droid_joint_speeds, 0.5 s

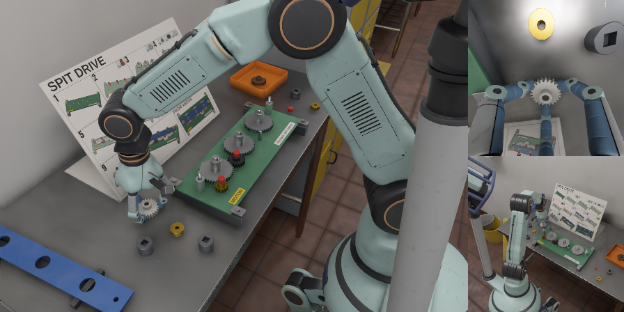R joints -23 19 100 -6 51 -22, 432 185 875, -1 -1 -100, 66 75 -1, 41, tips 0 -29 146, 24 14 146, -25 14 146. Torso joints 164. Base. Camera 9 547 1499, 36 -65 -67, -87 -50 1

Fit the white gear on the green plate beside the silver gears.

[0.00, -0.07, -0.02, 0.01, 0.09, -0.02, 0.82, 0.000, 0.000, -0.001, -0.003, -0.001, -0.002, 0.000, 0.000, 0.000, 0.000, 0.000, 0.000, 0.000]
